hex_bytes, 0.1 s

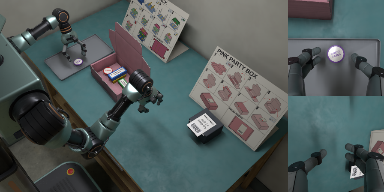R 35 1064 782, 19 96 22, 74 -29 60, 40, tips 0 -29 145, 12 28 146, -12 28 146. L -372 1161 1195, 21 94 -27, -79 1 -61, 66, tips 0 42 145, 12 -41 147, -12 -41 147. Base. Camera 1231, 0 79 62, 100 0 0

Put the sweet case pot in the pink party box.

800800800800800800ADE8008008008008008008008008007C78038917E57F77F87A5800800800800800800800800800800800800
